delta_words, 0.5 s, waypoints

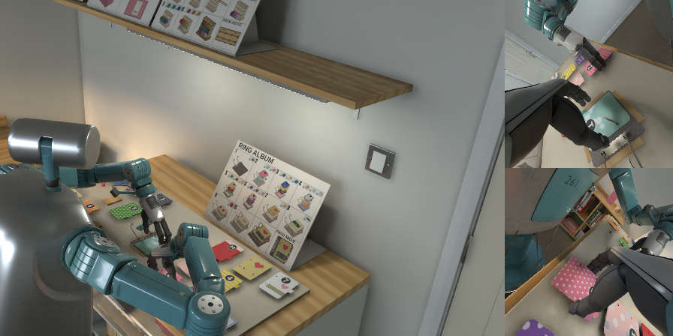R -186 977 1216, -1 100 1, -73 -1 68, 74, tips 15 3 125, 21 92 126, 4 93 125. L -239 960 1395, 3 100 5, -69 -1 72, 77, tips 15 -1 124, 21 -93 125, 4 -94 125. Base. Camera 1005, 3 44 90, 100 -8 0

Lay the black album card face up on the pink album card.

R left 12 up 39 away 39 tipaway 0 close 16t500504500i500497500m500497500 L left 6 up 40 away 42 tipaway 0 open 11t500506500i500494500m500496500 B500500500
